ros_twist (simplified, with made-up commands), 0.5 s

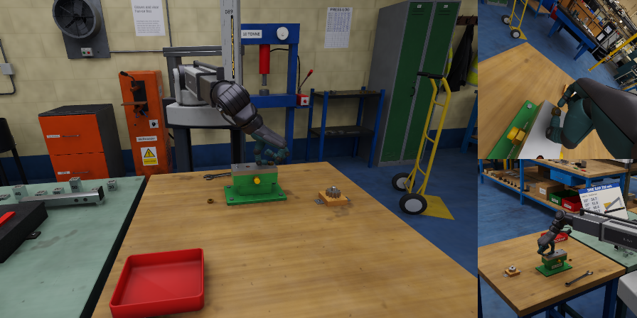R 567 396 95, -1 -1 -100, -23 97 -1, 4, tips 17 30 104, 18 64 104, 7 32 69, -8 28 65, -17 31 57. Base. Camera 1295 414 394, -92 -15 -36, -15 99 -2

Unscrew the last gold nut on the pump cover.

twist: {linear: {x: -0.001, y: -0.007, z: -0.001}, angular: {x: -0.01, y: -0.01, z: -1.92}}
gripper: {position: 0.005}
thumb: {thumb_x: 0.000, thumb_y: 0.000, thumb_z: 0.000}
index: {index_x: 0.000, index_y: 0.000, index_z: 0.000}
middle: {middle_x: 0.000, middle_y: 0.004, middle_z: 0.018}
ring: {ring_x: 0.000, ring_y: 0.002, ring_z: 0.015}
little: {little_x: -0.001, little_y: -0.002, little_z: 0.015}
cmd_vel: {linear: {x: 0.000, y: 0.000}, angular: {z: 0.000}}
